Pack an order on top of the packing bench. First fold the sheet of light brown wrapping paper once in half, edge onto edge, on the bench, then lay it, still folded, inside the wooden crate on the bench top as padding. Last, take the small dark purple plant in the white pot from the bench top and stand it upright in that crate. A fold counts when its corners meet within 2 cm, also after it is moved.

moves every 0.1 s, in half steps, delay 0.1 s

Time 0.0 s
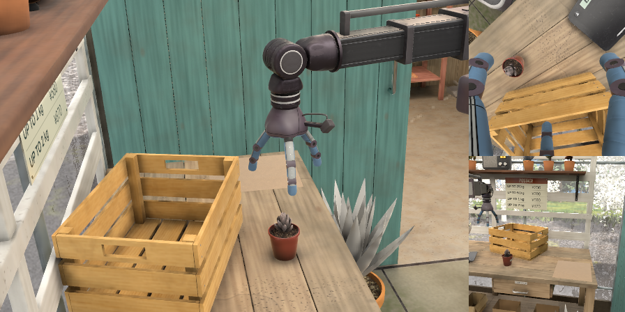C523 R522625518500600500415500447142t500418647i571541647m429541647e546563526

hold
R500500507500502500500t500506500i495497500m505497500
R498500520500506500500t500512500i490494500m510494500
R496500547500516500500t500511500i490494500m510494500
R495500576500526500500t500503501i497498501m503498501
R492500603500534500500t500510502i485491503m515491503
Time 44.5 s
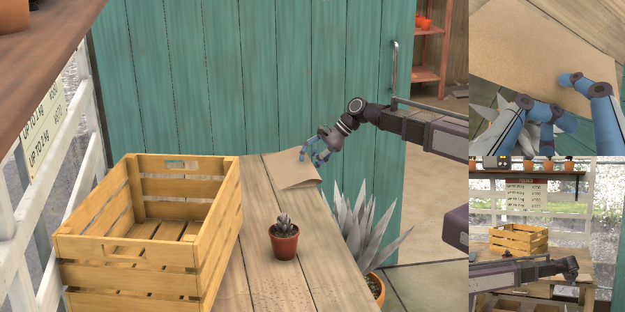C523 R553698680430571493490500600032t500528602i518510647m480511648e612654664

Ri489494497m512494497
Ri489494496m511494496
Ri489494496m511494496
Rm509495497
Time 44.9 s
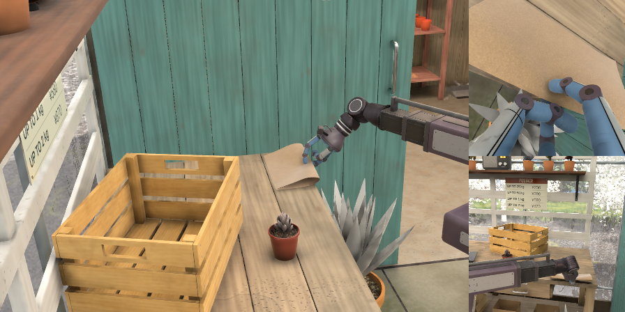C523 R553698680430571493490500600015t500528602i508504644m491505644e612654664

Ri493497497
hold
Rt500500498
Rt500500497
hold
R500498500
R500492500e502494499
R500484500t500500501e502484499
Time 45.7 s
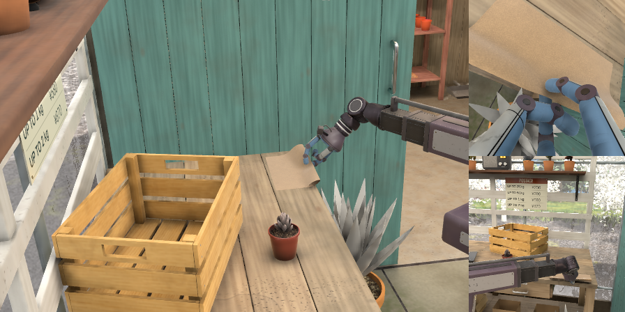C523 R553698680430571493490500600014t500528599i509501645m493502645e612654664

R500474500t500500502e500474500
R500466500t500500502e499466498
R500458500t500500502e500458500
R500448500t500500501e502452499
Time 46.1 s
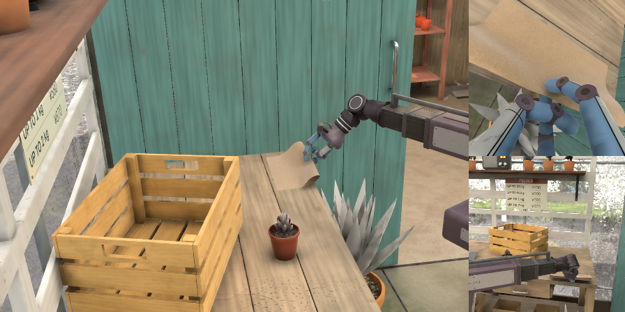C523 R553694680430571493490500600014t500528602i509501645m493502645e612649664

R500440500t500500498e503446498
R500432500e504442500
R500428500e506442499
R500430500e506442499
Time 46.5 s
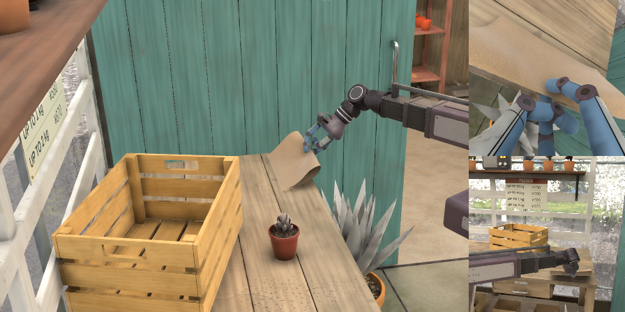C523 R553683680429570493490500600014t500528600i509501645m493502645e612640664

R500432500e503442498
R500432500t500500501e502442499
R500434500e502442499
R500436500t500500502e502442499
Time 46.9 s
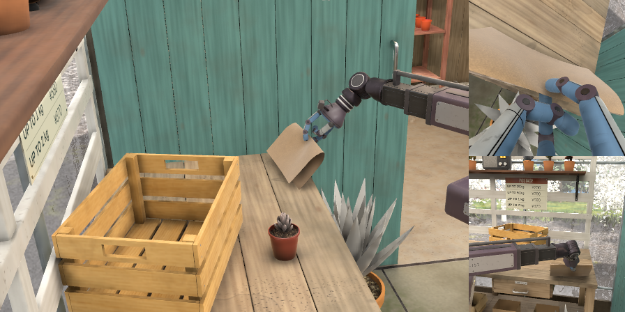C523 R553673680428569493490500600014t500528600i509501645m493502645e612630664

R500436500t500500502e502442499
R500436500t500500501e502442499
R500434500t500500498e502442499
R500434500e502442499
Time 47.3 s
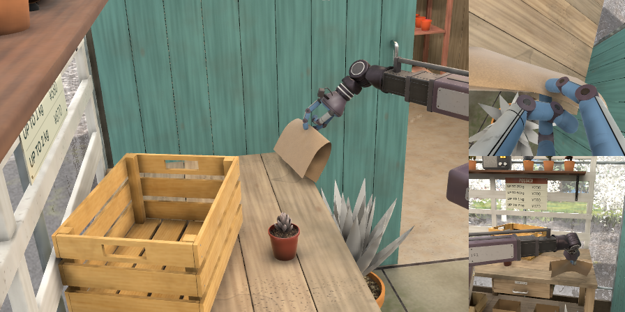C523 R553662680428569493490500600014t500528602i509501645m493502645e612620664

R500434500e502442499
R500434500e502442499
R500432500e502442499
R500432500t500500501e502442499
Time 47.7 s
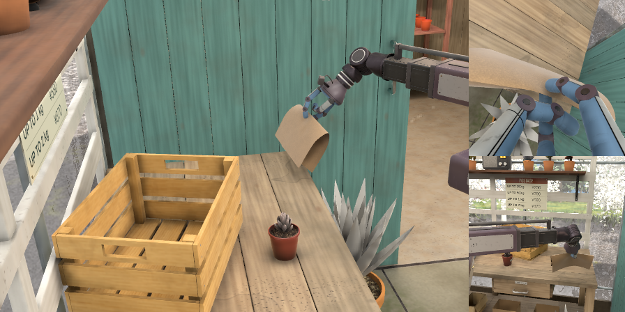C523 R553652679428569493490500600014t500528600i509501645m493502645e612610664

R500436500e502442499
R500436500t500500502e500442500
R500436500e500442500
R500436500e502442499
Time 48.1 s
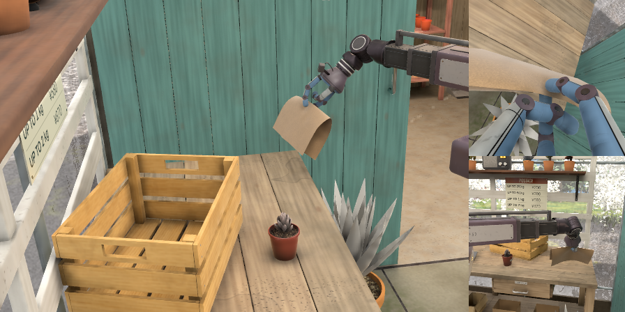C523 R553644680428569493490500600014t500528602i509501645m493502645e612600664

R500436500t500500498e502442499
R500434500t500499497e502442499
R500434500e502442499
R500434500e502442499
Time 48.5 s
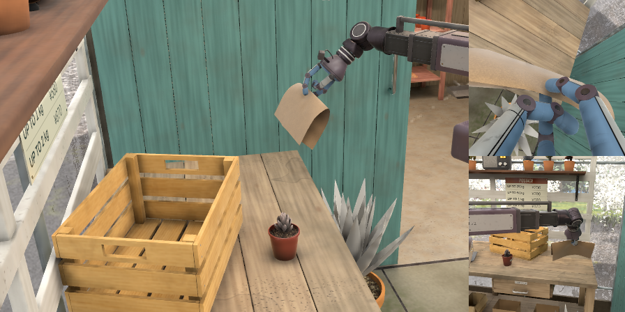C523 R553634679428569493490500600014t500528600i509501645m493502645e612590664

R500434500t500500501e502442499
R500434500e502442499
R500434500t500501502e502442499
R500434500e502442499
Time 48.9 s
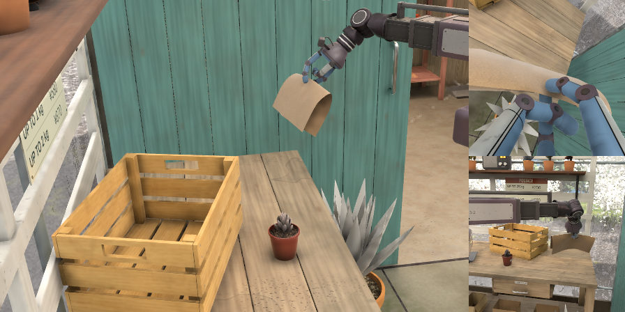C523 R553624679428569493490500600014t500528600i509501645m493502645e612580664

R500436500t500501502e502442499
R500436500t500500501e502442499
R500438500t500499498e499442498
R500444500e497442499
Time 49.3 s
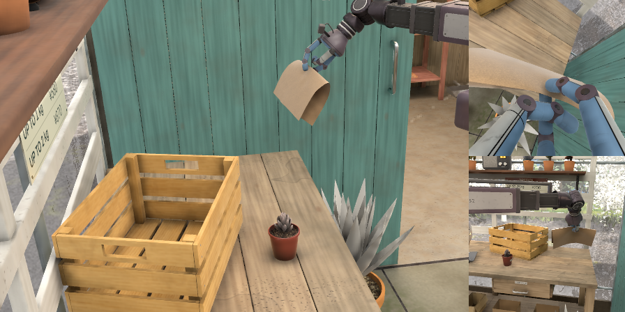C523 R553614679428569493490500600014t500528602i509501645m493502645e612570664

R500452500e495446499
R500462500e497458499
R500472500e499472498
Rt500500501e500484500
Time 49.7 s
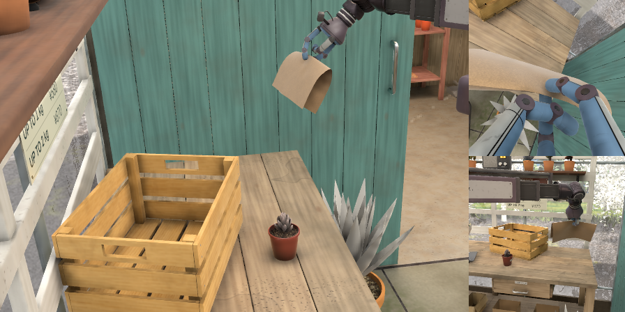C523 R553606679430571493490500600013t500527600i509501645m493502645e612562664

R500492500t500501501
Rt500501502
hold
hold
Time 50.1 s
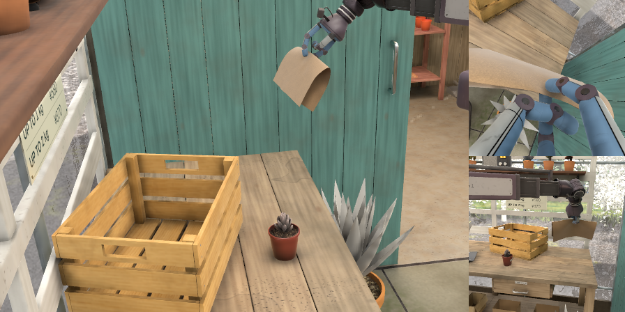C523 R553604679429571493490500600014t500528602i509501645m493502645e612561664

Rt500499498
hold
hold
hold
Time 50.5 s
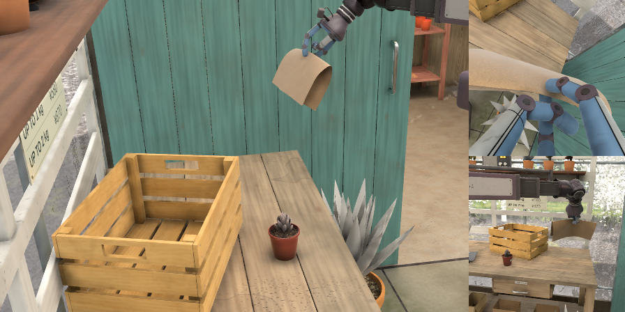C523 R553604679429570493490500600013t500528600i509501645m493502645e612561664

hold
hold
Rt500501501
Rt500501502
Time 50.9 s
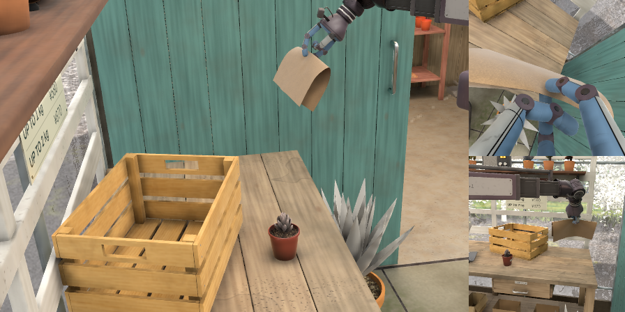C523 R553604679429570493490500600013t500527600i509501645m493502645e612561664

Rt500501502
Rt500500501
Rt500499498
hold
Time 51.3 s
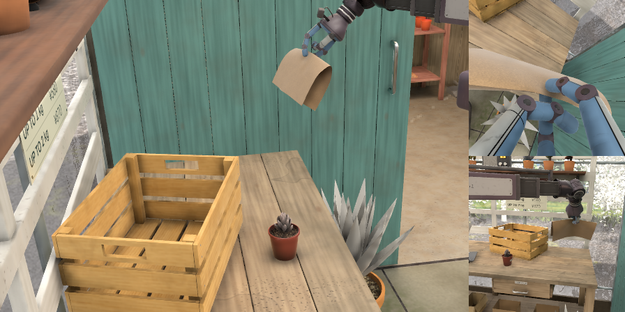C523 R553604679429570493490500600014t500528602i509501645m493502645e612561664

R493500492
R483500480500502500500
R461500456500504500500
R441498430497508499500t500500501
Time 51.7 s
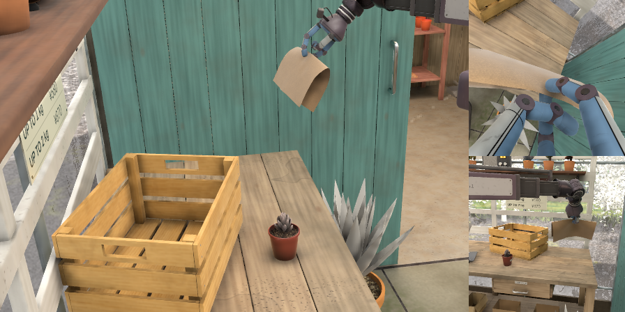C523 R551605678429571493490500600013t500527600i509501645m493502645e610561661

R420498406497510499500t500501501
R407498393497510499500t500501502
R401500382498510501500
R398500382497510502500
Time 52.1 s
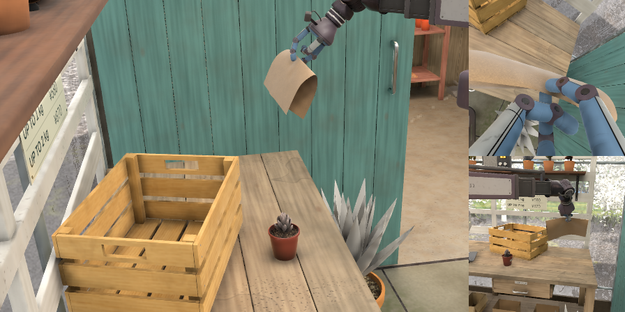C523 R539604663430571496496501600014t500528602i509501645m493502645e598561646

R399498379496510500500t500499498
R397498380496510500500
R397498380496510500500
R397500380497512502500
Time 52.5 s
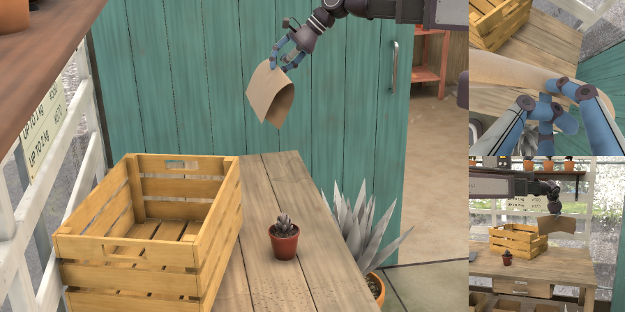C523 R521604643430571499502503600013t500528600i509501645m493502645e584561628

R397500380497512502500
R399500379497512502500t500500501
R398498382496510500500t500501501
R398498382496510500500t500501502
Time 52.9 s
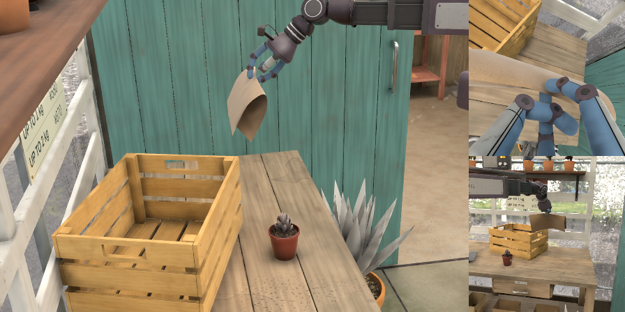C523 R504605623429570503509505599013t500528600i509501645m493502645e569561610

R398498382496510500500
R397498380498510501500
R399500379498510501500t500499498
R397500380497510502500
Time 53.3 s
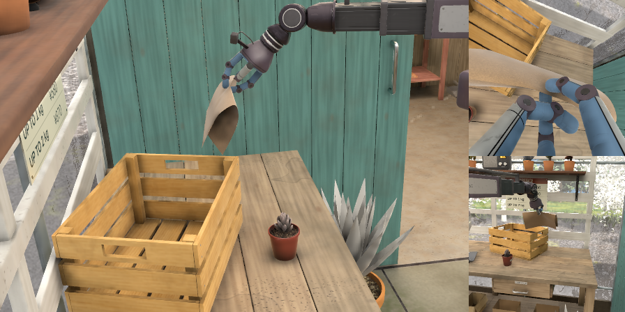C523 R487604603429571506515507599014t500528602i509501645m493502645e553561593

R397500380496512500500
R397500380496512500500
R397500380496512500500
R397500380496510500500
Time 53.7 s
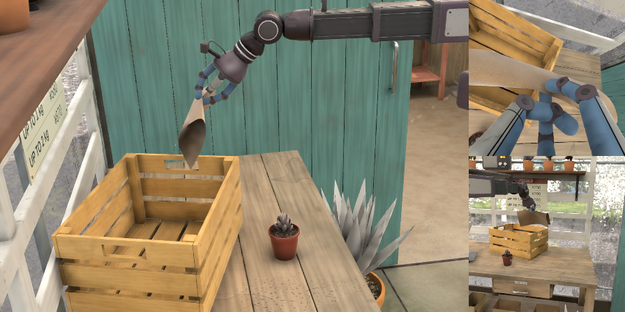C523 R470604583430571509521509597013t500527600i509501645m493502645e536561574

R398500382496510500500t500501501
R400500381496510500500t500501502
R403500386498510501500t500501502
R411500395498510501500
